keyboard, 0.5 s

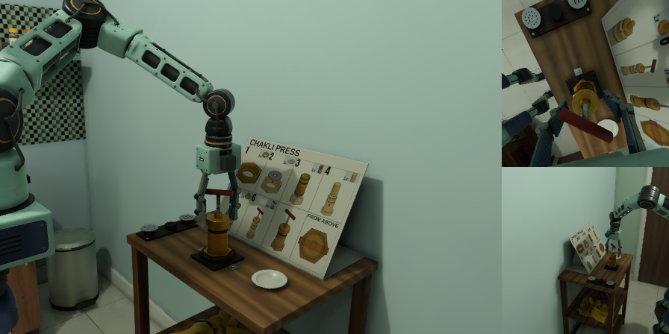R -68 382 968, 0 100 1, 80 -1 61, 80. Base. Camera 501, 1 25 97, 100 -4 0

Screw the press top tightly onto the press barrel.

> q2 x32
